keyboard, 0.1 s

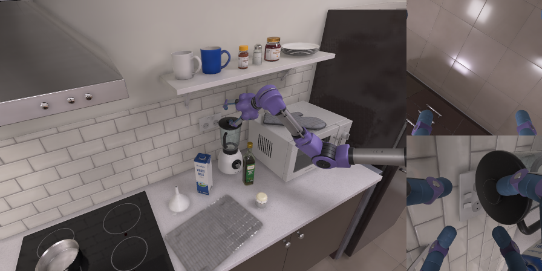R 132 507 1022, -43 57 70, -39 58 -71, 82, tips 0 -50 179, 51 -1 178, 0 51 178, -51 0 179. L 384 554 -92, -43 90 -6, -16 -1 99, 195, tips 0 110 179, 110 0 179, 0 -110 179, -110 0 179. Camera 1816, -3 53 85, 100 7 0

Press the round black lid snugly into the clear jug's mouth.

R> d11 r2 s18
